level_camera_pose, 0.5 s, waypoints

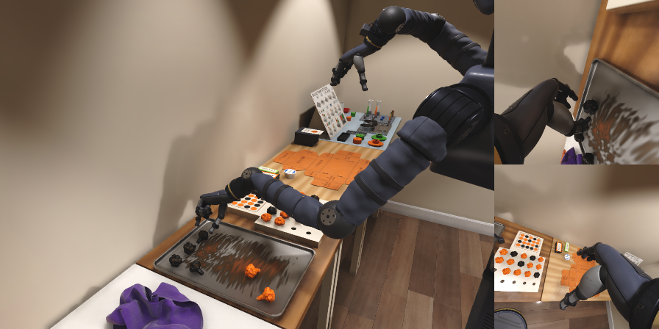R 330 197 1118, 0 100 0, -66 0 75, 96, tips 15 -12 123, 21 106 124, 4 106 125, -13 107 122, -28 104 102. L -133 616 931, -41 77 -49, 77 0 -64, 30, tips 15 -16 124, 15 -78 125, 6 -44 74, -10 -40 66, -21 -39 59. Base. Camera 673, 0 40 92, 100 -1 0
R582549530500600500434500575096t500500500i500500500m500500500r500500500l500500500 L467654483459577451577500436030t500500500i500500500m500500500r500500500l500500500 B500500500

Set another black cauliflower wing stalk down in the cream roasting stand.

L467661483460577450578500437023t500492500i500508500
